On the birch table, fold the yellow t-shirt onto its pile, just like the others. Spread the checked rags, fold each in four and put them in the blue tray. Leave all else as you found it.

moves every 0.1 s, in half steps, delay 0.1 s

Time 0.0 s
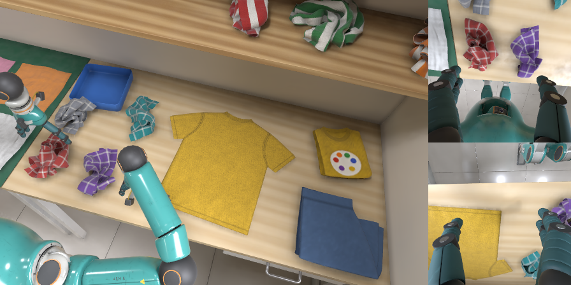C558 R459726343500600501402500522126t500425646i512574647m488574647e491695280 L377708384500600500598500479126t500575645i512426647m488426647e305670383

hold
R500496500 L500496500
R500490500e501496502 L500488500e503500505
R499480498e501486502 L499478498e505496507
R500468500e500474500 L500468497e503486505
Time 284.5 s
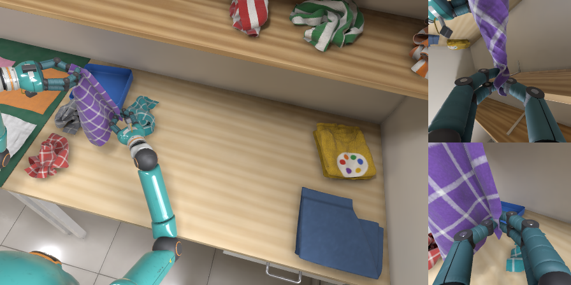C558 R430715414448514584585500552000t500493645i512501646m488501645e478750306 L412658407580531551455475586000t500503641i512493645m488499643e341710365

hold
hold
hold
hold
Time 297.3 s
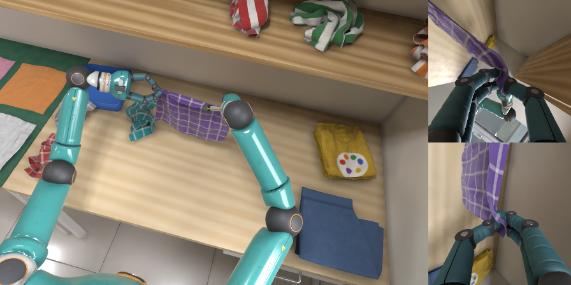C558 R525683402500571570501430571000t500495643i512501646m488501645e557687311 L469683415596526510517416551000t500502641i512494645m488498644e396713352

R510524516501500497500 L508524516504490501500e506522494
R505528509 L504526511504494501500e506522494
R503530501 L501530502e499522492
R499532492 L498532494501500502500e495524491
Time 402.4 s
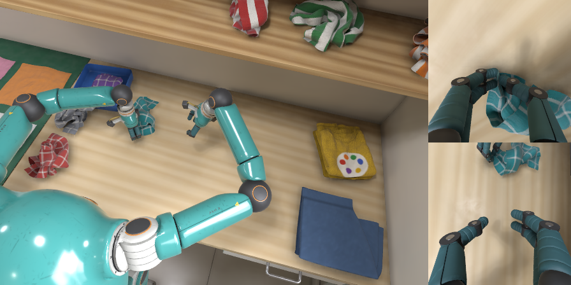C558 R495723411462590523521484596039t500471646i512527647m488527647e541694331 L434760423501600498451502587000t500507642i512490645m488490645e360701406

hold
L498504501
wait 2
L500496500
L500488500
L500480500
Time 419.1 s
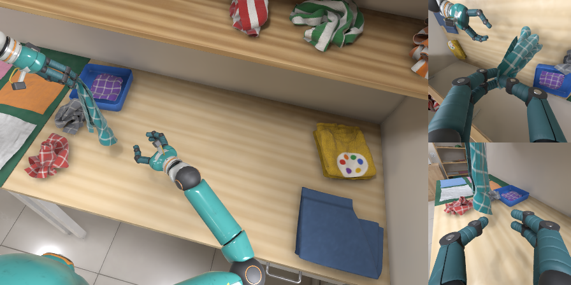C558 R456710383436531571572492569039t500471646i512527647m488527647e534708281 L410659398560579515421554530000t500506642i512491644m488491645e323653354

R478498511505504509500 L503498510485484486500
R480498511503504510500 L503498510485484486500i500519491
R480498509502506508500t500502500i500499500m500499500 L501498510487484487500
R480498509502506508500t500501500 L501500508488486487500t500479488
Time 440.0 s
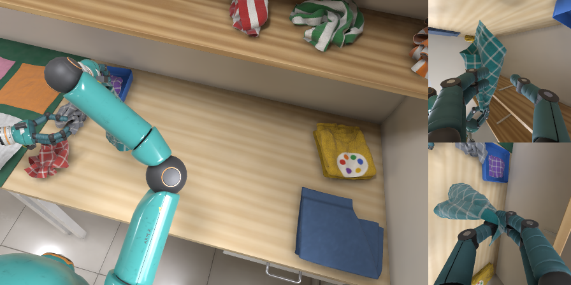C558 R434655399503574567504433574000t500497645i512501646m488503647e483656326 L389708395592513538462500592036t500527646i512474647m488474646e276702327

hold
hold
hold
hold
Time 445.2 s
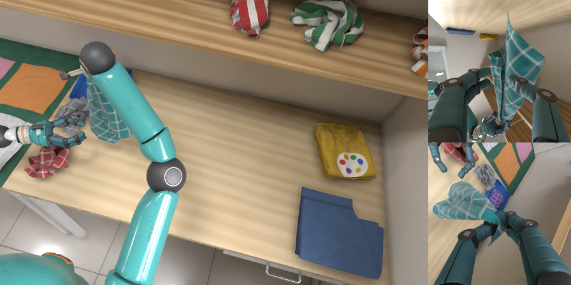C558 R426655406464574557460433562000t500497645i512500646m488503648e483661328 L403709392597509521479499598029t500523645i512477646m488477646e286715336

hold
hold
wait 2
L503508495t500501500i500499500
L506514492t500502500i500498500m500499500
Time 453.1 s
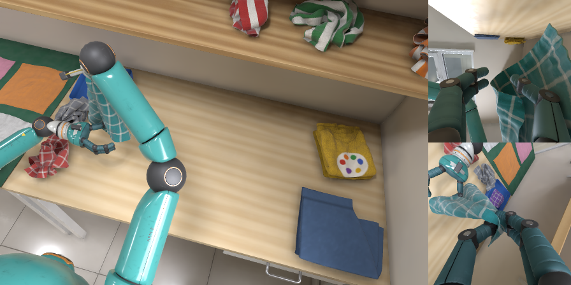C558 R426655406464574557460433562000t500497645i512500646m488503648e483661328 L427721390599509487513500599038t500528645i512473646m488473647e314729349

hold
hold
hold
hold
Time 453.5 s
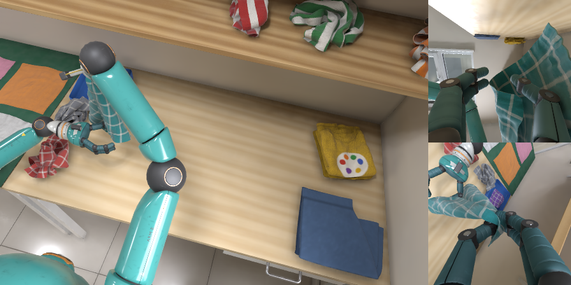C558 R426655406464574557460433562000t500497645i512500646m488503648e483661328 L427721390599509487513500599038t500528645i512473646m488473647e314729349

hold
hold
L500496500
L500490500
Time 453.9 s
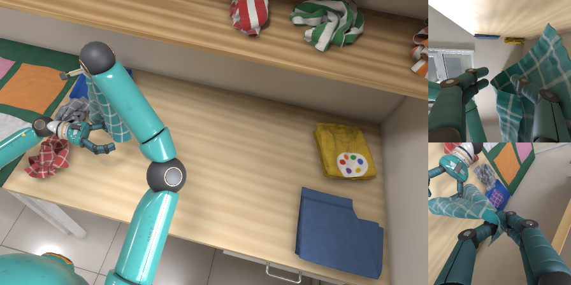C558 R426655406464574557460433562000t500497645i512500646m488503648e483661328 L427721390599509487513500599038t500528645i512473646m488473647e314729349

L500484500
L502482499
L502482499
L500480500
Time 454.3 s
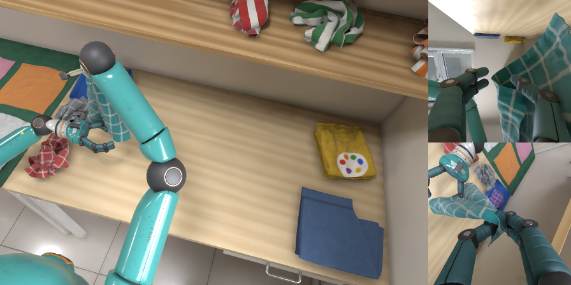C558 R426655406464574557460433562000t500497645i512500646m488503648e483661328 L427717390599509487513500599038t500528645i512473646m488473647e314727350

L497478499
L496476495m500501500
L496478493t500496499i500503499m500503499
L495480491t500499500i500502500m500502500
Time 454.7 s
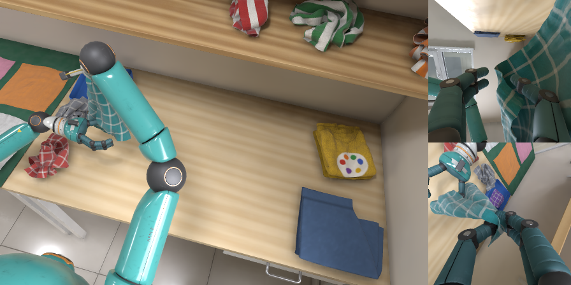C558 R426655406464574557460433562000t500497645i512500646m488503648e483661328 L427713390599509487513500599037t500528645i512473646m488473647e312724351

L493488490t500497500i500502500m500503500
L490494488t500500501m500501501
L487498487t500497500i500502500m500502500
L487496485t500501500i500499500m500501500
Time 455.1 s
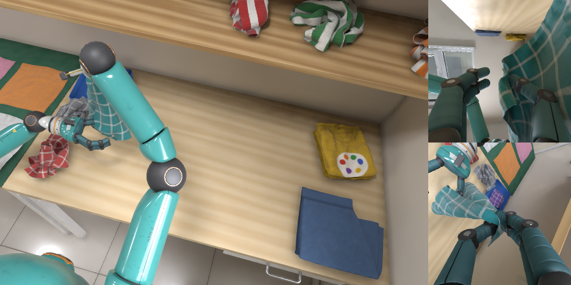C558 R426655406464574557460433562000t500497645i512500646m488503648e483661328 L425710387599509487513500599033t500525645i512475646m488476647e309723350

L489498487t500500501i500500501
L492500488t500501500
Li500501500
L497500499
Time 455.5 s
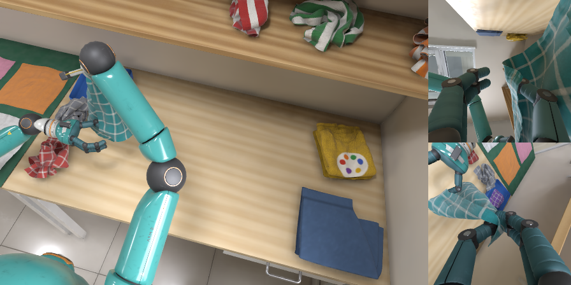C558 R426655406464574557460433562000t500497645i512500646m488503648e483661328 L423710385599509487513500599032t500525646i512475647m488477647e307723349

hold
hold
hold
hold
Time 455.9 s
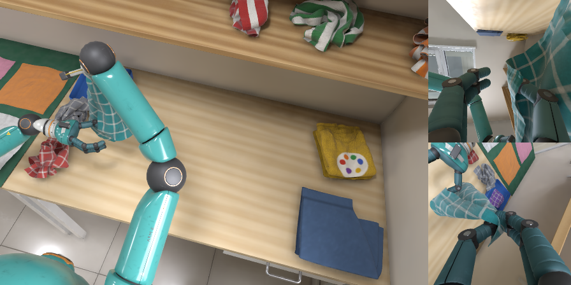C558 R426655406464574557460433562000t500497645i512500646m488503648e483661328 L423710385599509487513500599032t500525645i512476646m488477647e307723349

hold
hold
hold
hold
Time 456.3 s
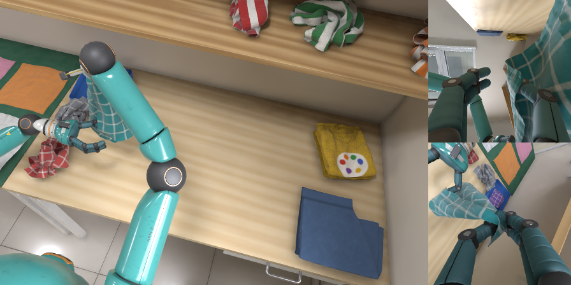C558 R426655406464574557460433562000t500497645i512500646m488503648e483661328 L423710385599509487513500599032t500525645i512476646m488477647e307723349

hold
hold
hold
hold
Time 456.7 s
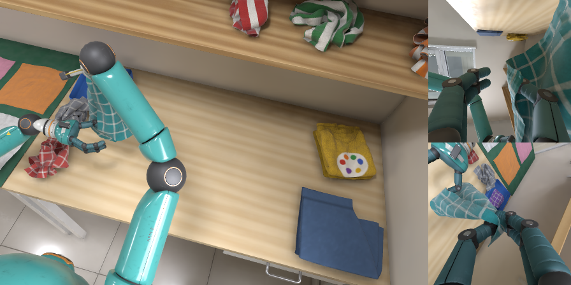C558 R426655406464574557460433562000t500497645i512500646m488503648e483661328 L423710385599509487513500599032t500525645i512476646m488477647e307723349

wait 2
L498500501t500499500m500501500
L496498501t500494499i500504499m500505499
L495498504t500497500i500503500m500504500
L495498504t500496500i500504500m500505500
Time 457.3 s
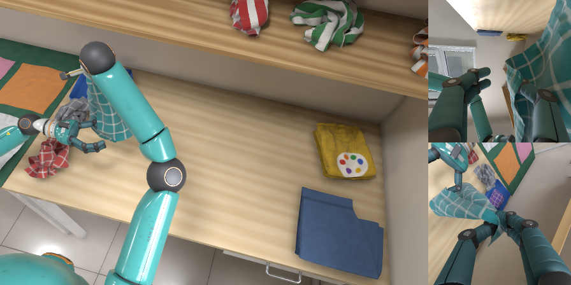C558 R426655406464574557460433562000t500497645i512500646m488503648e483661328 L422710385599509487513500599027t500522645i512478646m488479646e306723349

L497498503t500496501i500504501m500504501
L497498503i500504500m500505500
L497496503t500495500i500505500m500505500
L495498504t500495500i500505500m500506500
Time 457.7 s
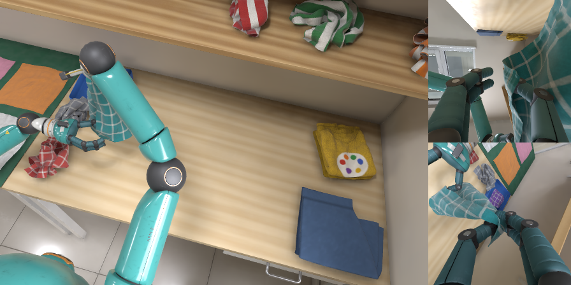C558 R426655406464574557460433562000t500497645i512500646m488503648e483661328 L421709386599509487513500599018t500518646i512482647m488484647e306723349

Lt500495500i500505500
L499500503t500495500i500505500m500506500
Lt500495500i500505500m500506500
Lt500495500i500505500m500506500
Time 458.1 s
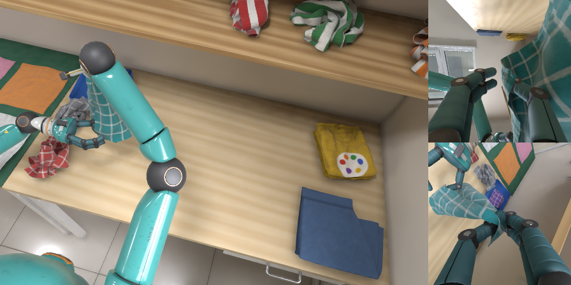C558 R426655406464574557460433562000t500497645i512500646m488503648e483661328 L421709386599509487513500599006t500512646i512488647m488490647e306723349

L501500502t500495500i500505500m500506500
Lt500495500i500505500m500506500
Lt500494500i500506500m500506499
Lt500498499i500507499
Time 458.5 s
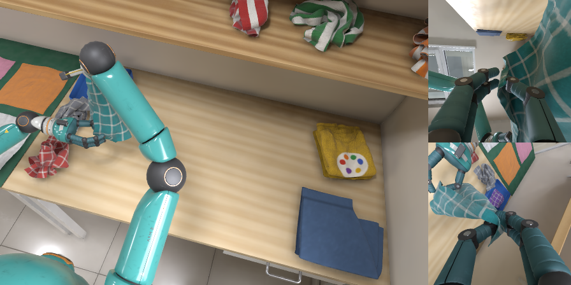C558 R426655406464574557460433562000t500497645i512500646m488503648e483661328 L421709386599509487513500599000t500509647i512492647m488494648e306723349

Li500507499
Lt500485493i500510495m500513494
Lt500474486i500517490m500521489
Lt500466479i500524486m500527484
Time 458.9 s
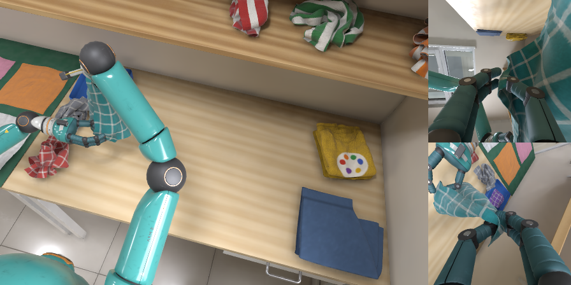C558 R426655406464574557460433562000t500497645i512500646m488503648e483661328 L421709386599509487513500599000t500509647i512495647m488495648e306723349

hold
Li500523487
hold
Li500519488
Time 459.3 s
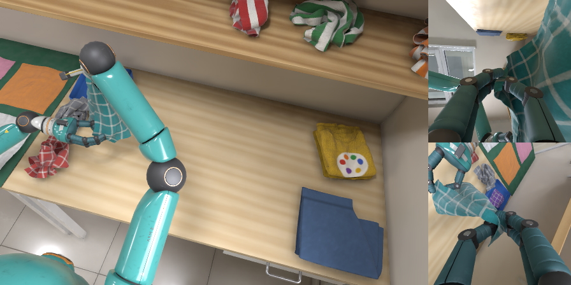C558 R426655406464574557460433562000t500497645i512500646m488503648e483661328 L421709386599509487513500599000t500507646i512499646m488495648e306723349

hold
hold
hold
hold
hold
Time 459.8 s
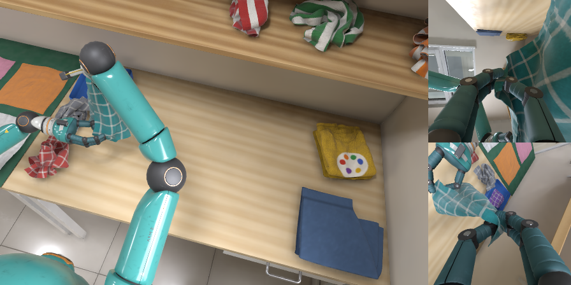C558 R426655406464574557460433562000t500497645i512500646m488503648e483661328 L421709386599509487513500599000t500507646i512499646m488495648e306723349

hold
hold
hold
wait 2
R504502499 L496498501503498503500
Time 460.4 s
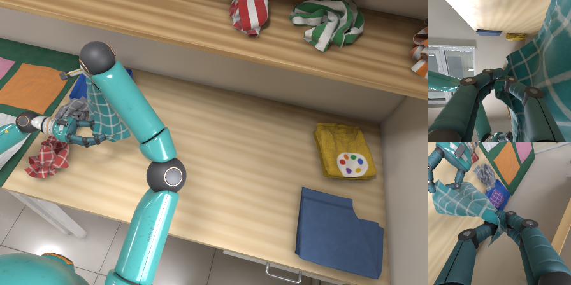C558 R426655406464574557460433562000t500497645i512500646m488503648e483661328 L421709386599509487513500599000t500507646i512499646m488495648e306723349

R508504498500504500500 L490498501506496506500
R511504496501506502500 L486498502507496510500
R513506494501506502500 L485498505508496512500
R515508493501506502500 L485498505511496513500
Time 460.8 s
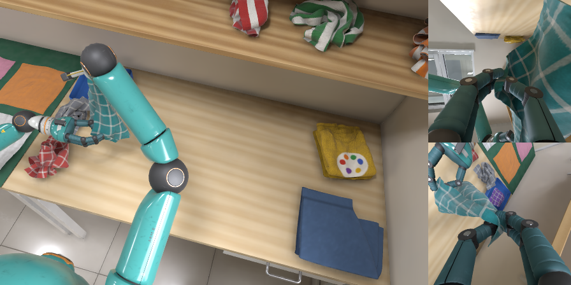C558 R428656406466573558463432563000t500497645i512500646m488503648e485662328 L419709387598515490511496599000t500507646i512499645m488495648e303718349

R517508495500508500500 L483498505511494513500
R517508495501508502500 L481496506511494515500
R517510493501510502500 L479494507513494515500
R521510493501510502500 L481494506514492517500
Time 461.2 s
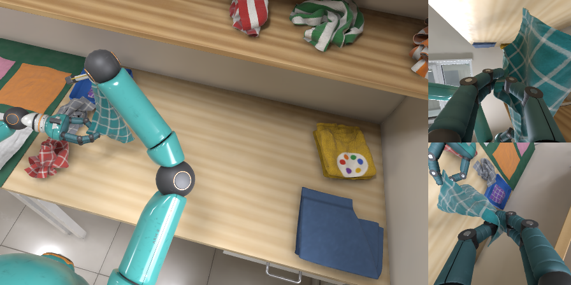C558 R431658404468573561467431565000t500497645i512501646m488503648e490664327 L415708388597526496507489599000t500507646i512499645m488495648e298710348

R521512493501510502500e524502490 L481494506514492517500
R523512493501510502500 L482492508514492519500
R522512491501512502500 L482492508516492518500
R523510493501512502500 L482486510517492520500
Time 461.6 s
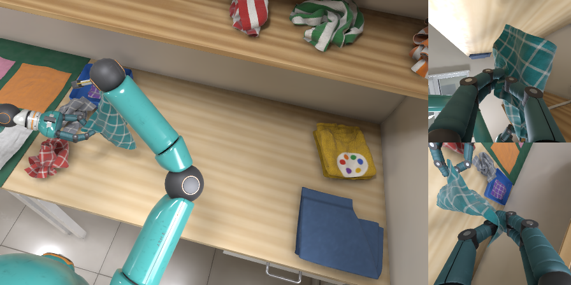C558 R435660403472572563473431567000t500497645i512501646m488503648e494665325 L411708390593536504504480598000t500506646i512500645m488494648e295704348

R523512493501512502500 L485486511515492520500
R525512492503512501500 L485480511516490522500
R524514490503514501500 L487480511517490522500
R524512490501514502500 L487478513517492522500
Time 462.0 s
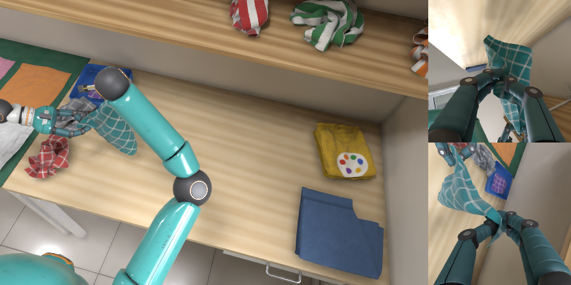C558 R441663401477571567481429568000t500497645i512501646m488502647e500667322 L407704393585550517501467594000t500506646i512500645m488494648e294692348

R525512492501512502500 L491476511517492522500
R527514491501512502500 L494474513517490520500
R527514491501514502500 L498474513517490520500
R525512492501514502500 L500472513517490522500
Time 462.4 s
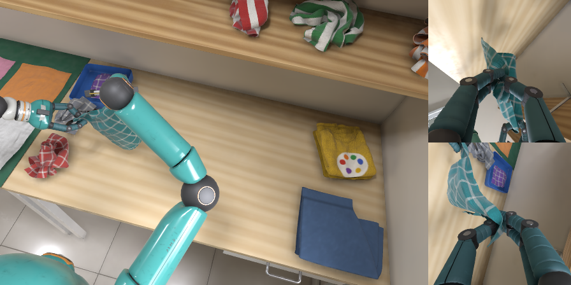C558 R447666399483570569489429569000t500497645i512501646m488502647e504669320 L405699396575560529501455589000t500506646i512500644m488494648e296685349

R525514492501514502500 L499472511517492522500
R525512492503512501500 L500470513517492522500
R525512492503512501500 L502470512515490520500
R523514493501512502500 L504468513517490520500
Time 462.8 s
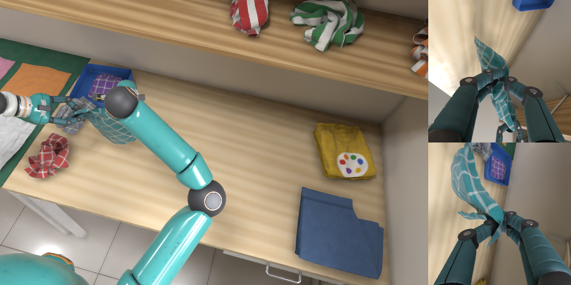C558 R452669398489569572497427569000t500498645i512501647m488502648e508671317 L405693399562566542503444583000t500506646i512501644m488494649e302679353

R523512493501512502500 L504470513516490518500
R520510491501512502500 L506470511514492519500
R520510491501512502500 L507470510514492519500
R521510493501510502500 L512470511514492517500
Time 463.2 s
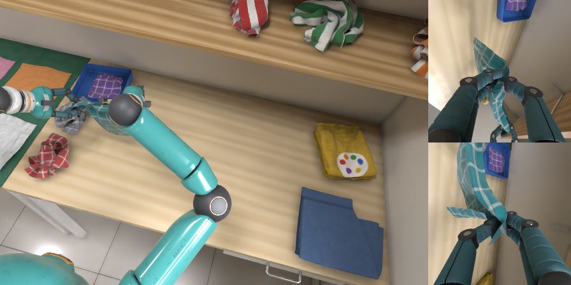C558 R457671396494568573504427568000t500498645i512501647m488503648e511673315 L405686402550568553507436576000t500506646i512501644m488494649e309674356

R519510494501510502500 L513472508513492515500
R517510495503510501500 L513474508511494515500
R517510495502508499500 L511476509511494515500
R515508495500508500500 L513478508511494513500
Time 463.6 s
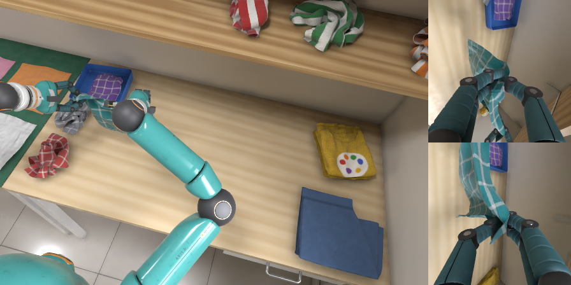C558 R461673395498567574509426567000t500498644i512501647m488502648e513674314 L407681404540568561510430571000t500506646i512501644m488494649e315670358

R513506496501508502500 L513478506510494512500
R511506496501506502500 L510480505507496510500
R510504497500504500500 L508484504507496508500
L505492503
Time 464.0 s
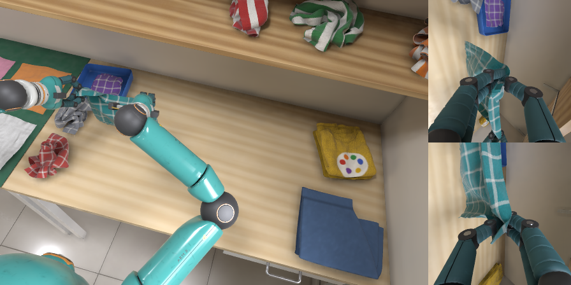C558 R465675394502567574514426566000t500498644i512502647m488503648e515675312 L410676406531567568514426566000t500506646i512501644m488494649e323665359

hold
hold
R500500500
hold
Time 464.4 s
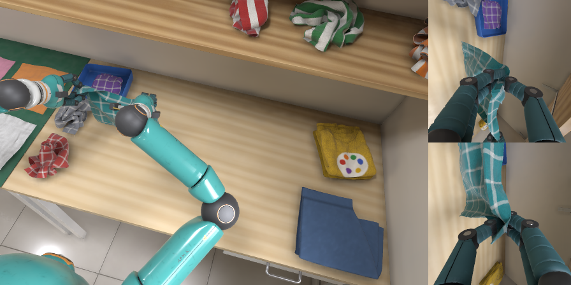C558 R465675394502567574514426566000t500498644i512502647m488503648e515675312 L410675406529566569514426565000t500506646i512501644m488494649e324665359

hold
hold
hold
hold
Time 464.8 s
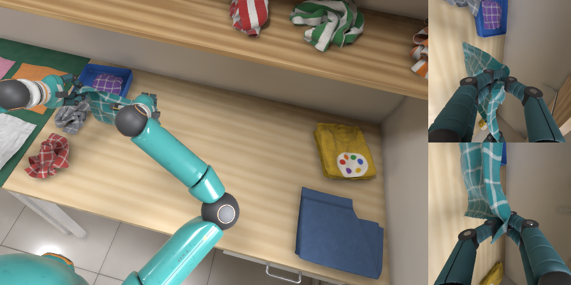C558 R465675394502567574514426566000t500498644i512502647m488503648e515675312 L410675406529566569514426565000t500506646i512501644m488494649e324665359

hold
hold
R504506513 L504504513
R509512527502502499500 L507510527501500502500
